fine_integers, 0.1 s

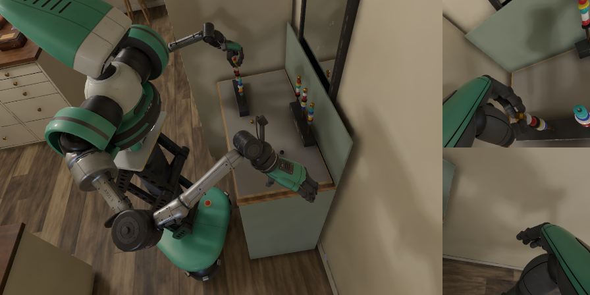R 577 -173 1158, 0 0 -100, 100 0 0, 96, tips 15 -12 123, 21 106 124, 4 106 125, -13 107 122, -28 104 102. L 269 520 1044, -1 -1 -100, -75 -66 2, 8, tips 16 -36 123, 24 -59 125, 6 -59 125, -10 -40 64, -21 -40 57. Base. Camera 580 -575 1865, -25 57 -78, 96 23 -14
57747,-17272,115835,-22203,-22213,8,9600,1495,-1202,12307,2111,10564,12424,395,10632,12533,-1255,10667,12163,-2816,10435,10223,26861,51952,104419,28507,-12819,-54,837,1644,-3589,12339,2387,-5938,12542,551,-5915,12511,-994,-4046,6357,-2116,-3955,5698,0,0,0

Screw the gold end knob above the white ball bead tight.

57807,-17295,115826,-22206,-22212,9,9600,1492,-1200,12307,2112,10562,12425,393,10631,12533,-1256,10666,12164,-2816,10434,10224,26802,52027,104387,24786,-19167,52,0,1687,-5144,11795,2202,-5017,12231,615,-4959,12123,-994,-4046,6057,-2011,-3952,5519,4,-6,0
